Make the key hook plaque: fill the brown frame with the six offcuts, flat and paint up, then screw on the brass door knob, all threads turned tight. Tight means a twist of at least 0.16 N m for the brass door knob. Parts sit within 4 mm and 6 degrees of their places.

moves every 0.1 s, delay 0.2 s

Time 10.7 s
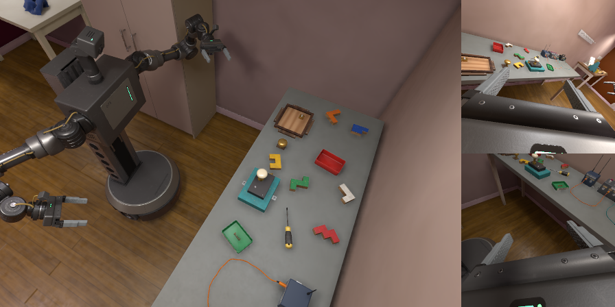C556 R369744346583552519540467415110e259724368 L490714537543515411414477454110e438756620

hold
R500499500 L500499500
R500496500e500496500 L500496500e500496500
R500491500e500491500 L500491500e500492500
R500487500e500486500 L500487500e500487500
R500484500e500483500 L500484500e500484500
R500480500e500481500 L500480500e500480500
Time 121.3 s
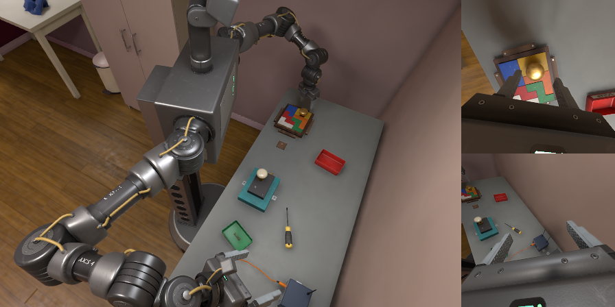C556 R523668280579552531553467422110e410649285 L610761512522597506549494413065e562671554

L502487500505510494500
L501491500503507496500
L501495501502505497500
hold
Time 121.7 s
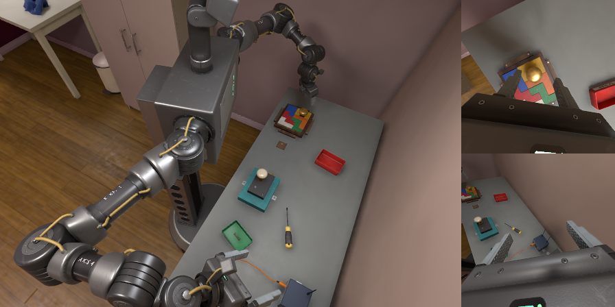C556 R523669280579552531553467422110e410649285 L611756512531595509536497407065e560669556

L500500500
hold
hold
hold
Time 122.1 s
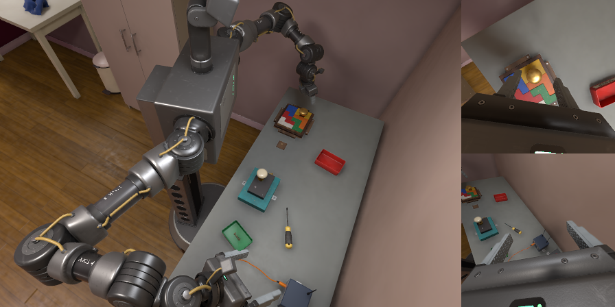C556 R523668280579552531553467422110e410649285 L611755513533594509533497406065e560669556

hold
hold
hold
hold
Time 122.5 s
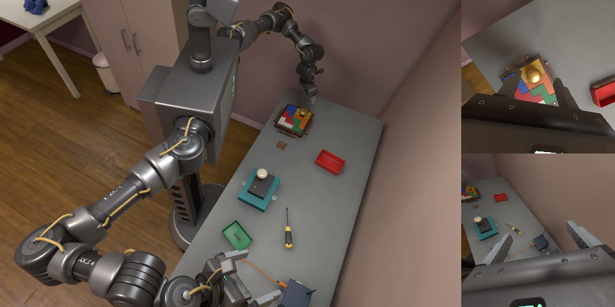C556 R523669280579552531553467422110e410649285 L611755513533594509533497406065e560669556

hold
hold
hold
hold
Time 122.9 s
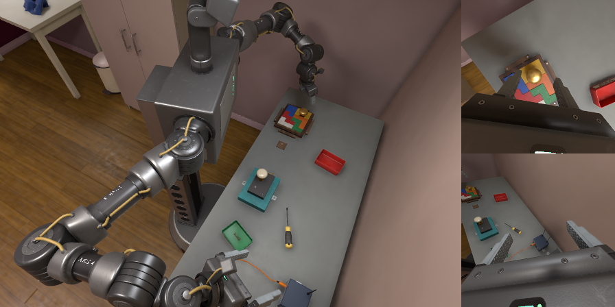C556 R523668280579552531553467422110e410649285 L611755513533594509533497406065e560669556

done
